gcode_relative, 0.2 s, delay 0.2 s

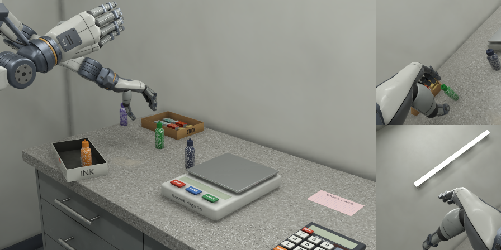R 398 -54 485, 9 99 7, 90 -11 42, 96, tips 15 -12 123, 21 106 124, 4 106 125, -13 107 122, -28 104 102. L 464 384 144, 29 14 -95, -86 -40 -32, 58, tips 14 -10 124, 21 -83 125, 4 -83 125, -12 -84 122, -27 -86 109. Camera 604 -1064 595, 0 95 -32, 100 0 1

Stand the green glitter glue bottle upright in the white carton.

T2 G91 G1 X12.8 Y10.7 Z-0.1 A0.0 B0.0 C0.0 S58.0
